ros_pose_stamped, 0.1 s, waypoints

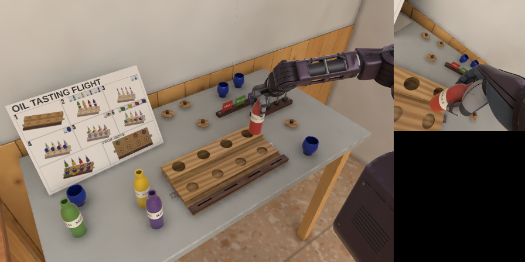R 559 27 189, -1 -1 -100, 100 0 -1, 38, tips 13 13 105, 18 63 106, 4 64 106, -11 57 102, -23 58 92. Base. Camera -117 437 766, 72 -21 -66, -28 -96 0
pose: {position: {x: 0.5588, y: 0.0274, z: 0.1890}, orientation: {x: -0.708, y: -0.706, z: 0.004, w: 0.000}}
gripper: {position: 0.0376}
thumb: {thumb_x: 0.0128, thumb_y: 0.0129, thumb_z: 0.1047}
index: {index_x: 0.0175, index_y: 0.0626, index_z: 0.1056}
middle: {middle_x: 0.0036, middle_y: 0.0636, middle_z: 0.1058}
ring: {ring_x: -0.0106, ring_y: 0.0570, ring_z: 0.1021}
little: {little_x: -0.0230, little_y: 0.0581, little_z: 0.0919}
base: {forward: 0.0000, left: 0.0000, turn_left: 0.000}

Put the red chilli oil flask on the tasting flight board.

pose: {position: {x: 0.5709, y: 0.0814, z: 0.1794}, orientation: {x: -0.707, y: -0.707, z: 0.000, w: 0.000}}
gripper: {position: 0.0229}
thumb: {thumb_x: 0.0128, thumb_y: 0.0249, thumb_z: 0.1027}
index: {index_x: 0.0169, index_y: 0.0555, index_z: 0.1045}
middle: {middle_x: 0.0038, middle_y: 0.0595, middle_z: 0.1047}
ring: {ring_x: -0.0107, ring_y: 0.0578, ring_z: 0.1019}
little: {little_x: -0.0229, little_y: 0.0580, little_z: 0.0919}
base: {forward: -0.0004, left: 0.0005, turn_left: -0.001}
